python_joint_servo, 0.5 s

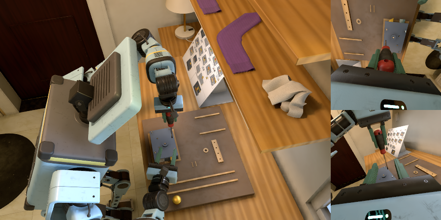R joints 93 71 -78 144 -143 2 -143, 388 -79 205, 33 94 -6, 94 -33 0, 46. L joints 143 24 -89 108 113 -94 -11, 421 59 235, 0 1 -100, -100 10 0, 33. Torso joints 359. Base. Camera 370 -632 1152, 3 63 -78, 99 -14 -7
right.servo_j([1.629, 1.241, -1.366, 2.508, -2.496, 0.040, -2.500])
right.gripper.move(0.046)
left.servo_j([2.498, 0.419, -1.547, 1.879, 1.966, -1.641, -0.191])
left.gripper.move(0.033)
torso.move(0.359)
base.move(0.000, 0.000, 0.000)

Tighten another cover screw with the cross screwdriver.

right.servo_j([1.625, 1.240, -1.365, 2.507, -2.498, 0.040, -2.501])
left.servo_j([2.624, 0.553, -1.700, 1.964, 2.037, -1.552, 0.880])
left.gripper.move(0.020)
torso.move(0.360)
